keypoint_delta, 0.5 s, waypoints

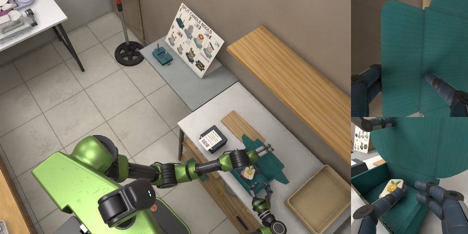R 457 1375 287, 21 30 93, 97 0 -22, 19, tips 0 -19 145, 12 18 146, -12 17 146. L 458 1235 423, 86 30 41, -27 95 -13, 54, tips 0 36 145, 12 -37 147, -12 -35 147. Base. Camera 2271, 1 90 44, 100 -1 0

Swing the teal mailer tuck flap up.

R501501500494503500502503499t500500500i500500500m500503500 L481576488538385519478391489t500495499i500503500m500502499 B500500500
